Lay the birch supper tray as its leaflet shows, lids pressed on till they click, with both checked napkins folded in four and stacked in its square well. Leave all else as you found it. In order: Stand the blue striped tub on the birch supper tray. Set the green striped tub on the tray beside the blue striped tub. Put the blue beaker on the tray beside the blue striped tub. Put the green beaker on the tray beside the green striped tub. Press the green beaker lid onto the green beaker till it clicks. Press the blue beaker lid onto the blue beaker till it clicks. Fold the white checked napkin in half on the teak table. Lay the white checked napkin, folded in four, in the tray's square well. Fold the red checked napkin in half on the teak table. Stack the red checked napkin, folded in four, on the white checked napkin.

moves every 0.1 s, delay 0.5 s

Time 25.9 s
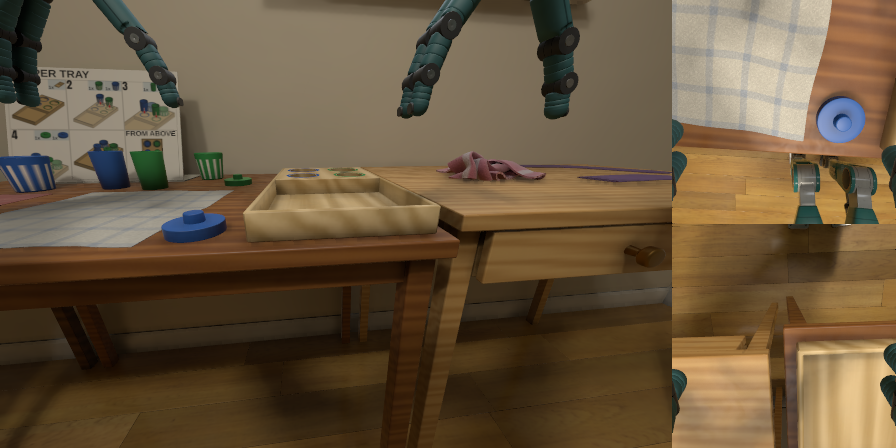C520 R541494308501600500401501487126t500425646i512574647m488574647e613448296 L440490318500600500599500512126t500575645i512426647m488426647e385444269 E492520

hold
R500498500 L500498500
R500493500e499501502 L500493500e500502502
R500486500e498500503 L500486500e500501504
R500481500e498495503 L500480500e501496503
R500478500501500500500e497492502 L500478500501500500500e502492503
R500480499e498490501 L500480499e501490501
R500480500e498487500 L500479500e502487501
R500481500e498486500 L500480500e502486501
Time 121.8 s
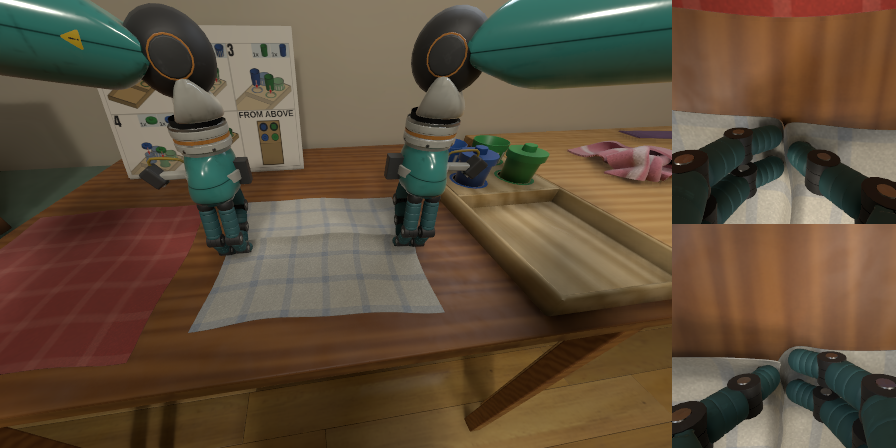C538 R533564318500600500507500400003t500489646i512511646m488508647e596493279 L467563315501600500493500600001t500510646i512491646m488493646e404487278 E500538

Rt500503499i500498499m500496499 Lt500493497i500504498m500505498
Rt500507497i500496498m500494497 Lt500489496i500504497m500507497
Rt500509497i500495498m500492497 Lt500488496i500504497
hold
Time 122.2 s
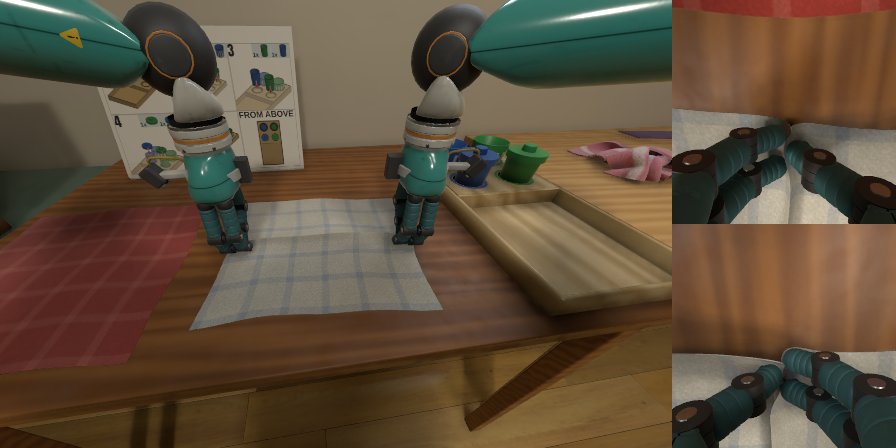C538 R533563318500600500507500400000t500490647i512508648m488504648e596493279 L467562315501600500493500600000t500510647i512493648m488495648e404487278 E500538

Rt500508497i500495498
hold
hold
hold
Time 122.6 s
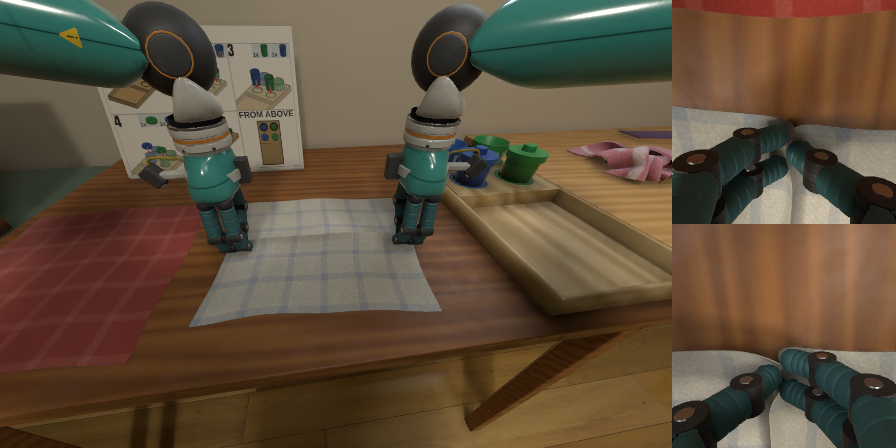C538 R533563318500600500507500400000t500490646i512506647m488504647e596493279 L467562314501600500493500600000t500510647i512494647m488496648e404487278 E500538

hold
R501494499 L499494498e500493502
R501483498 L499483498
R501473497 L500472498
R501470494 L501470493
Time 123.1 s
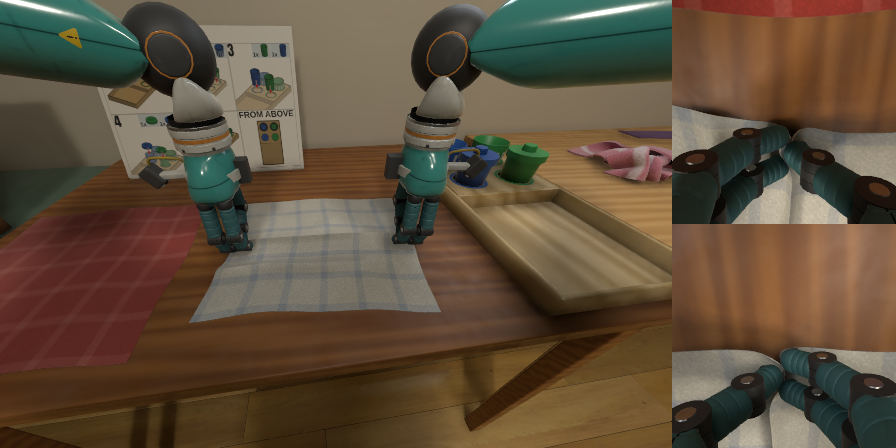C538 R533563318500600500507500400000t500490646i512506647m488504648e596493279 L467562314501600500493500600000t500509646i512495647m488496647e404487278 E500538

R501465488 L501466488
R502461482i500495498 L501461483
R503461477 L501460477
R503464472 L502463472
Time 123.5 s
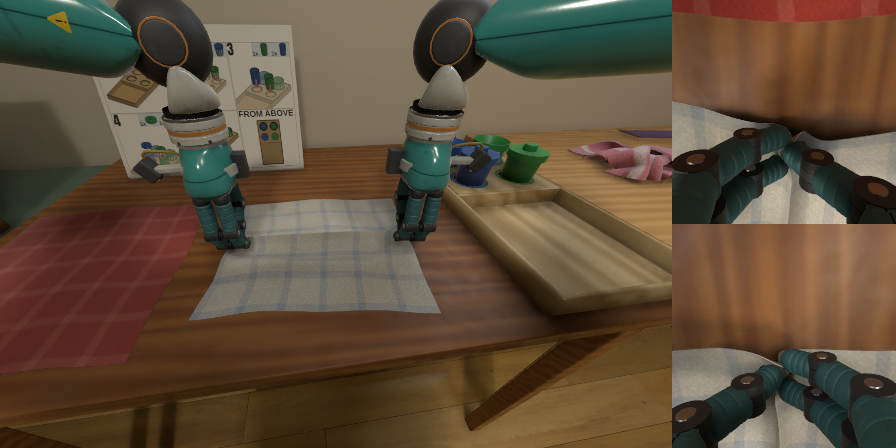C538 R534560317500600500507500400000t500490646i512506647m488503648e597491279 L467559314500600499493501600000t500508646i512496646m488496648e403484278 E500538

R503471466 L502471466
R503478460 L503477461
R504484458 L503483458
R504487460 L503487460e496490498
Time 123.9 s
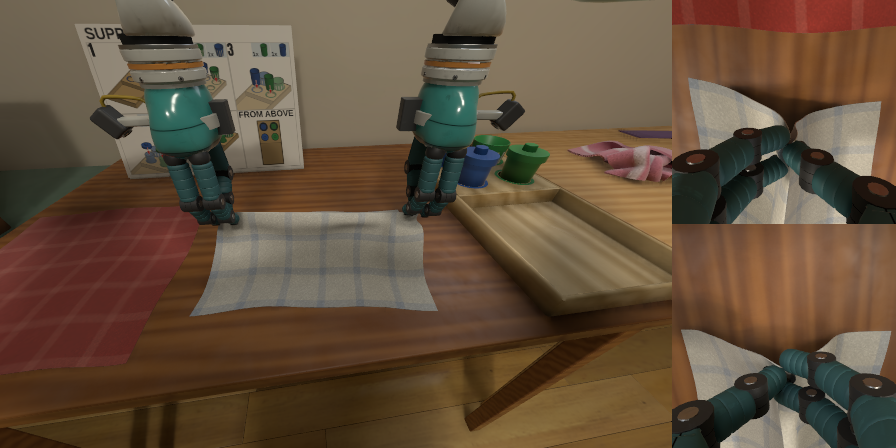C538 R534544312500600501507501400000t500493645i512505647m488499646e601484279 L468544309501600500493500600000t500508646i512496646m488496648e400477277 E500538

R503491467e508493496 L503491468
R502494477 L502494477
R501497489 L500497488
hold
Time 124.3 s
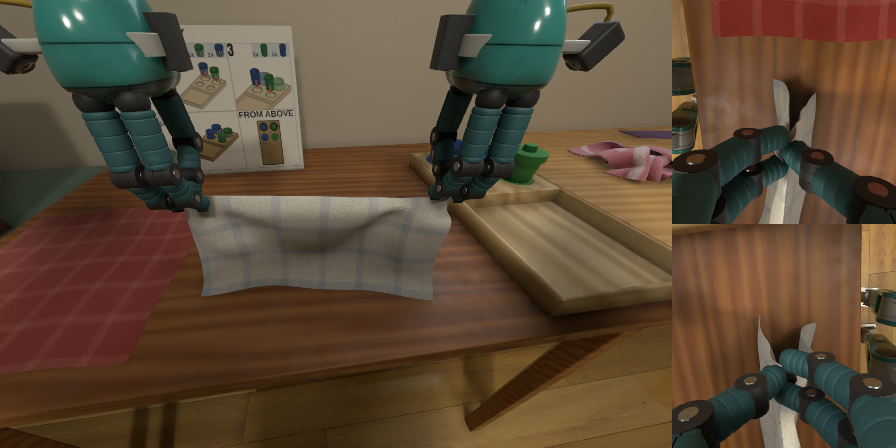C538 R535531298500600501507501400000t500493645i512505647m488499646e607478277 L468530294500600500493500600000t500508646i512496646m488496648e396470275 E500538

L500500500499500500500
R500500500
hold
hold
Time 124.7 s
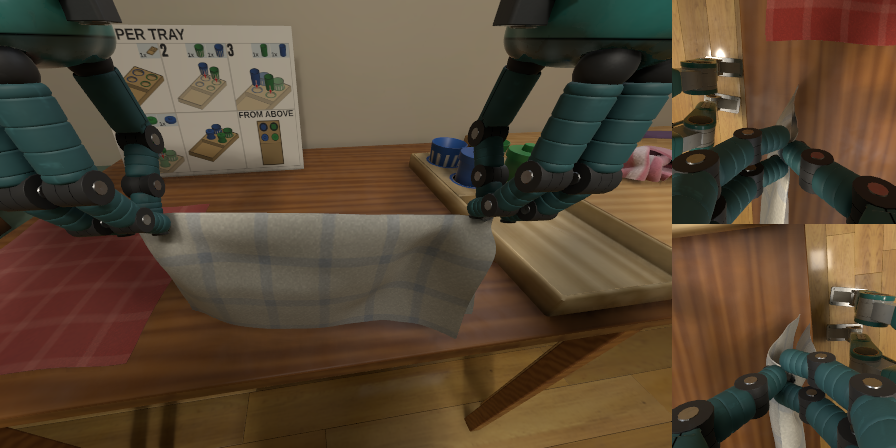C538 R536526283500600501507501400000t500493645i512505647m488499646e610475276 L469525280500600500493500600000t500508646i512496646m488496648e394467274 E500538

hold
hold
hold
hold
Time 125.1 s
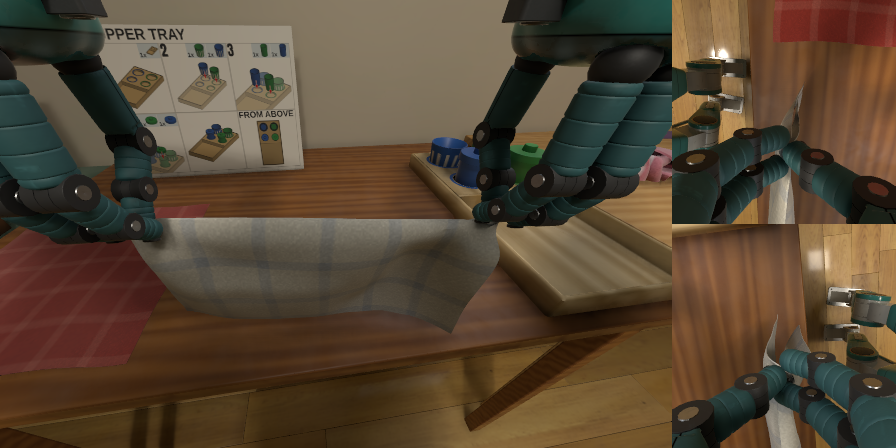C538 R537526283500600500507500400000t500493645i512505647m488499646e610475276 L469525279500600499493501600000t500508646i512496646m488496648e394466274 E500538

hold
hold
hold
hold
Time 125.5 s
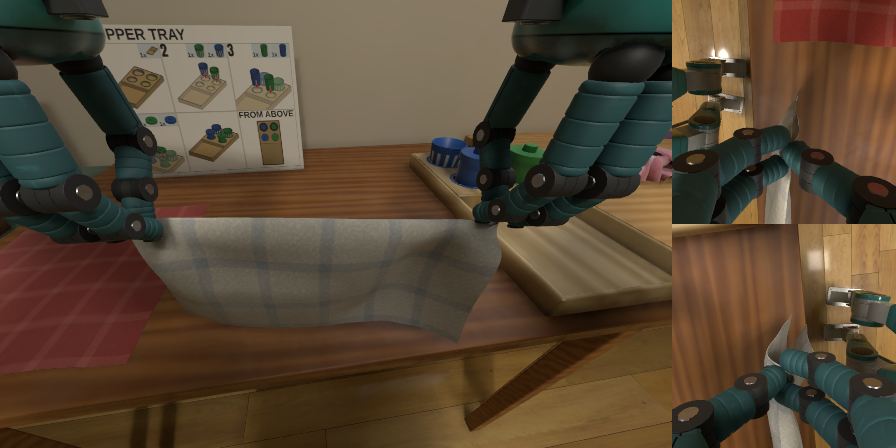C538 R537526283500600500507500400000t500493645i512505647m488499646e610475276 L469525279500600499493501600000t500508646i512496646m488496648e394466274 E500538

hold
hold
hold
hold
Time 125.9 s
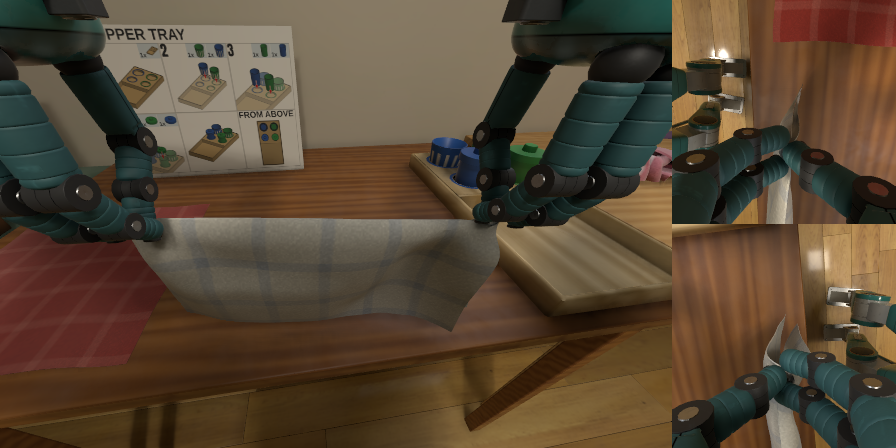C538 R537526283500600500507500400000t500493645i512505647m488499646e610475276 L469525279500600499493501600000t500508646i512496646m488496648e394467274 E500538

hold
hold
hold
hold
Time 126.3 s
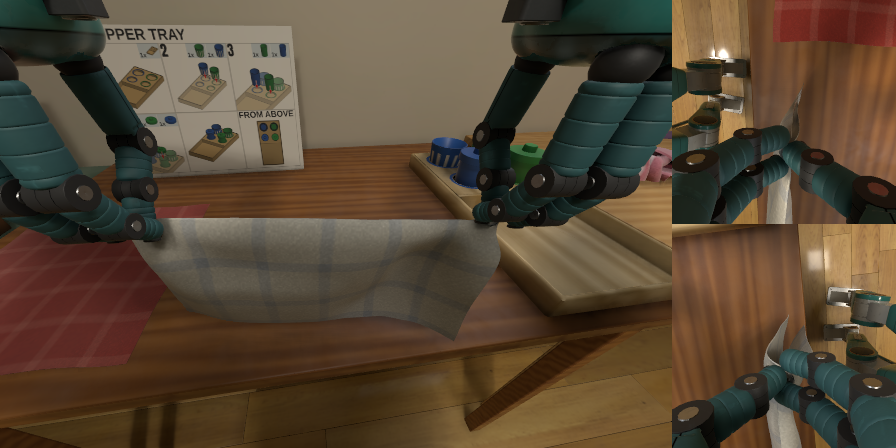C538 R537526283500600500507500400000t500493645i512505647m488499646e610475276 L469525279500600499493501600000t500508646i512496646m488496648e394467274 E500538

hold
hold
hold
hold
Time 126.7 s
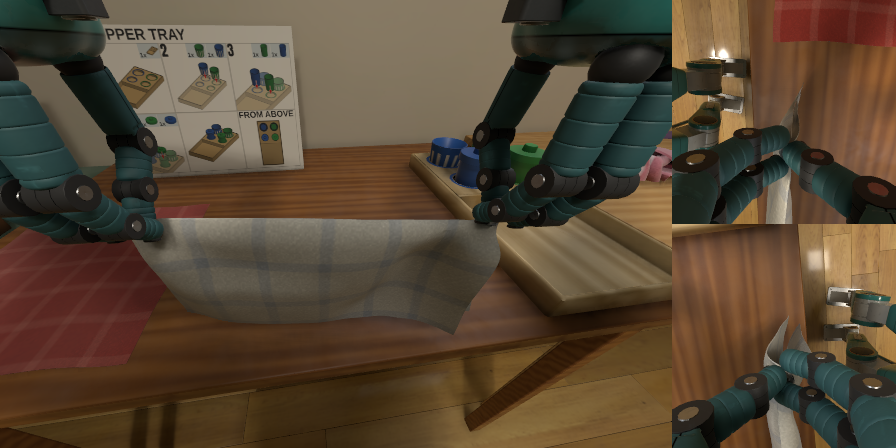C538 R537526283500600500507500400000t500493645i512505647m488499646e610476276 L469525279500600499493501600000t500508646i512496646m488496648e394467274 E500538

hold
R499504513 L499504513
R498509526 L498509526
R497513535 L497514535
R497516540 L497517539
R497519541 L497519540
R497522539 L496521539
R497524537 L496524538
